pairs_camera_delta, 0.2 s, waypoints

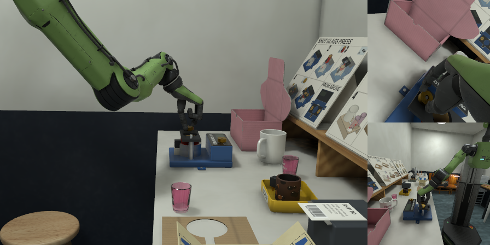R 19 10 1324, -2 98 20, 97 -3 24, 4, tips 4 32 125, 27 58 125, 6 44 71, -10 41 63. Base. Camera 383, 2 -98 -21

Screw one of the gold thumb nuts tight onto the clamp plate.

position x=+0 y=+0 z=+0 rotation rx=+0.0 ry=+0.1 rz=+0.0 grip=-4 thumb thumb_x=+13 thumb_y=+12 thumb_z=-3 index index_x=-5 index_y=-12 index_z=-5 middle middle_x=+0 middle_y=+0 middle_z=+0 ring ring_x=+0 ring_y=+0 ring_z=-1
